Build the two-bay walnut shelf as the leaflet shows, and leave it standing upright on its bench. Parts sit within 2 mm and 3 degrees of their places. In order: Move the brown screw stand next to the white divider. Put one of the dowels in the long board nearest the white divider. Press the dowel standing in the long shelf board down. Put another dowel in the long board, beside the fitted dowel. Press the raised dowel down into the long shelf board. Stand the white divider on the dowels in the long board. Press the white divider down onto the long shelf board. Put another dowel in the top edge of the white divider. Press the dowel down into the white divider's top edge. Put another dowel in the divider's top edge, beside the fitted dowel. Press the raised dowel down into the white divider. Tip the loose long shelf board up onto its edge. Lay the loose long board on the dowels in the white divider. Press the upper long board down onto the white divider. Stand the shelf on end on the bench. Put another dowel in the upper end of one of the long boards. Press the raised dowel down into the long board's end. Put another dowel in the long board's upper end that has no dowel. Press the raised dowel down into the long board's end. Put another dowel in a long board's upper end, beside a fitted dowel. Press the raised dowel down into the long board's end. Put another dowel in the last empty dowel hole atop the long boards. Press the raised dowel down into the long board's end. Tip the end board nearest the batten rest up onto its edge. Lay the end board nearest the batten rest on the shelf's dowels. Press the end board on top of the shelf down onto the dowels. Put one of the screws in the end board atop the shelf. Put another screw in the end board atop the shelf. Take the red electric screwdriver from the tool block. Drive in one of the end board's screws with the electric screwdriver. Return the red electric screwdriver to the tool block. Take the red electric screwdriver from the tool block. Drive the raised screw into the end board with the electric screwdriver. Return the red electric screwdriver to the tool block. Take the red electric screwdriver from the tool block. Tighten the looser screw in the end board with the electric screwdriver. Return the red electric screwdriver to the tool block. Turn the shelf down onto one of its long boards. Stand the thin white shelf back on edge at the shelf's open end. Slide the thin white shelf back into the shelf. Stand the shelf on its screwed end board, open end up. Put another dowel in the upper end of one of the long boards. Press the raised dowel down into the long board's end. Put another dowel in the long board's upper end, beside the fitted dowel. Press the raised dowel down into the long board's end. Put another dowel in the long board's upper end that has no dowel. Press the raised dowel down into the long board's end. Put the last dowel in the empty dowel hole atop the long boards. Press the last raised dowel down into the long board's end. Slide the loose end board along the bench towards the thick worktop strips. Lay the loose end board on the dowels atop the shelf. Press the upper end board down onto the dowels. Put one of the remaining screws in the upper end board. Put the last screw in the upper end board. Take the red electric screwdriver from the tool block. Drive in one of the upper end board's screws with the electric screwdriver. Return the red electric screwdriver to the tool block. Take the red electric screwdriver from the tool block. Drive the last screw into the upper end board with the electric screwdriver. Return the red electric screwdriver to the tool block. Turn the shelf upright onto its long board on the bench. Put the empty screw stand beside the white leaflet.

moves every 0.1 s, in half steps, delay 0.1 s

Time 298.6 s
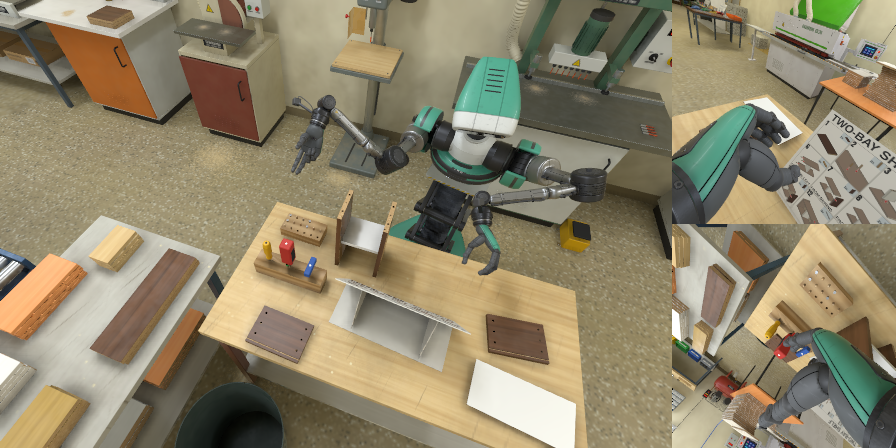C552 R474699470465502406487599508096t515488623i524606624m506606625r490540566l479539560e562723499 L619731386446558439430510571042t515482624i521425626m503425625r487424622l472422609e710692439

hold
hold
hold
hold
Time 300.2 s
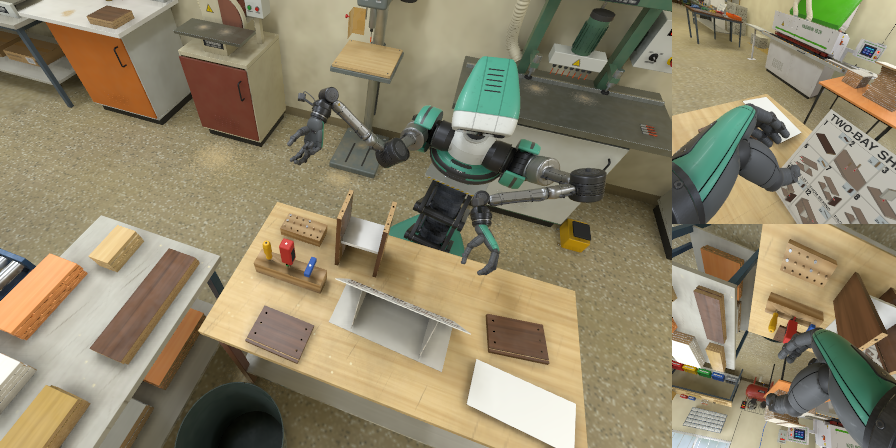C552 R473689468437506423518598493046t515516624i523576626m506578626r490540566l479539560e562715500 L620731386446558439430509571042t515482624i521425626m503425625r487424622l472422609e710692439

R495504491489528476500t500509500i500487500m500488500
R495508489489528476500t500509500i500494500m500488500e504504499
R497508490487528476500t500510500i500494500m500494500e498502500
R495510491487526476500t500502500i500498500e498502502
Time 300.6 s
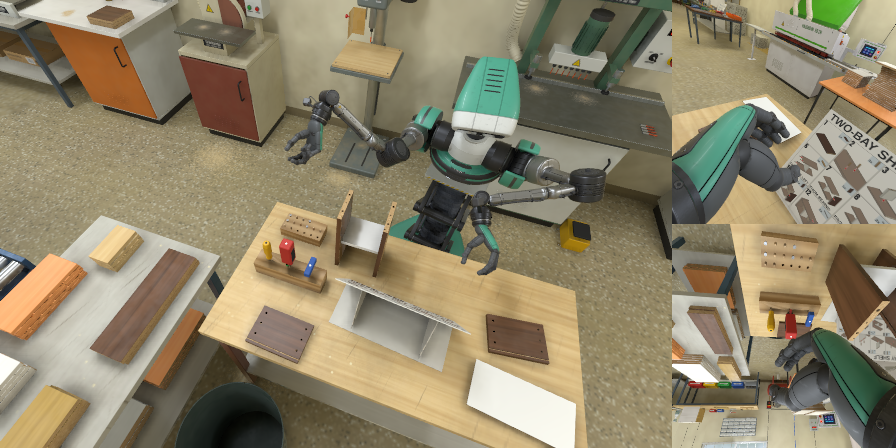C552 R471691466424512437532593480022t515527624i523565626m506564626r490540566l479539560e563715500 L620731386446558439430509571042t515482624i521425626m503425625r487424622l472422609e710692439

R495510491489526476500t501511497i499491498m500493497r500500499l500500499
R495518493489528478500t500501500i500499500m500498500r499500500e500506498
R499524494487528478500t500507499i500496499m500497499e499516496
R499530494487528478500t502519493i499491496m500491496r500501498l500501498e499524496
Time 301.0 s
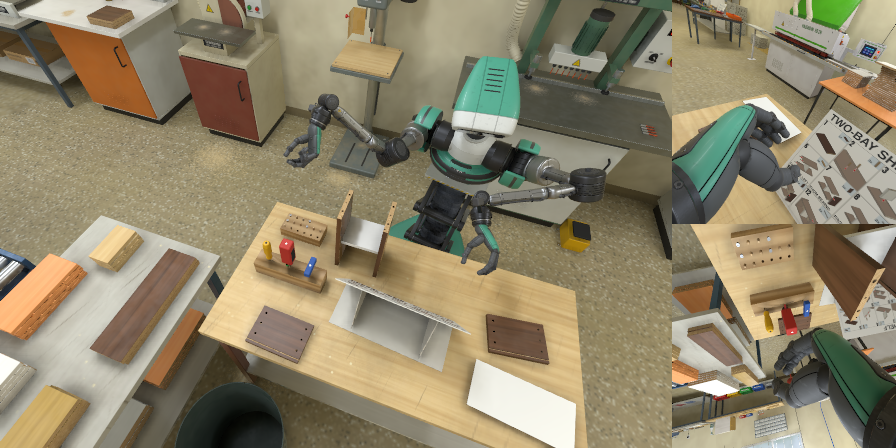C552 R470695465415521452541584464013t516533624i523560625m506561625r490540566l478539559e563716500 L620731386446558439430509571042t515482624i521425626m503425625r487424622l472422609e710692439

R499532496487528478500t499500500i500501500m500499500r501500500l501500500e499522496
R500536498487528478500t499494502i501505502m500503502r500500501e499526496
R501534496487528478500i501507502l500500501e498526498
R501534496487528478500m500503501l500500501e500522498
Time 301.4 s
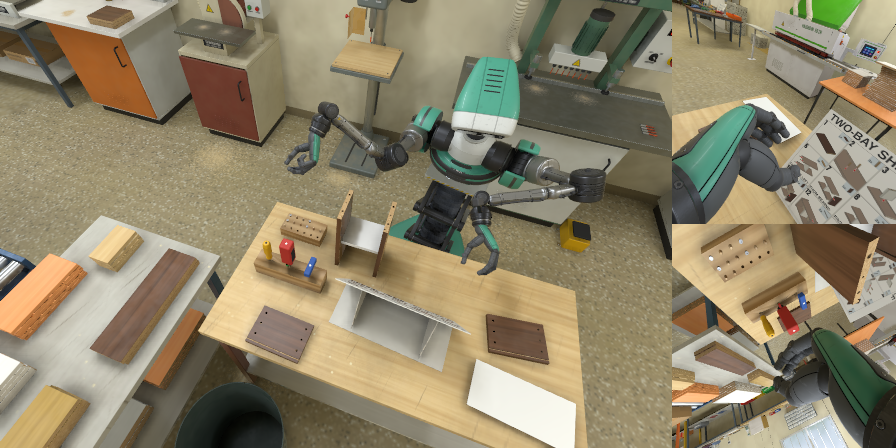C552 R470703464411531468545572447012t515534624i524561625m506561625r490540566l479539559e562721499 L620731386446558439430509571042t515482624i521425626m503425625r487424622l472422609e710692439

R501536496487528478500i500501500e500522498
R501536496487528480500e501520496
R498536498487528480500e500522498
R498534498487528480500e498520500
